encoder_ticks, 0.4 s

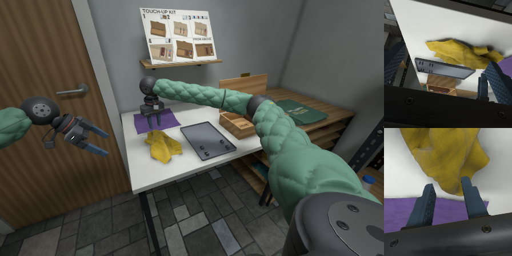R joints 82 50 -77 97 85 -97 43, 823 -296 91, 0 0 -100, -6 100 0, 36. L joints 80 35 -74 107 105 -69 -34, 717 -47 146, -12 -60 -79, 98 -20 0, 110. Torso joints 542. Base. Head -35 32. Camera 137 -53 522, 69 -49 -54, -57 -82 1
2979,2612,1174,3156,3016,944,2541,36,2959,2450,1201,3263,3237,1261,1666,110,542,0,0,2048,1650,2413

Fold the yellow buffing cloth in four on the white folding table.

2989,2636,1169,3193,3030,942,2376,36,2960,2449,1201,3262,3238,1260,1667,110,540,0,0,2048,1651,2413
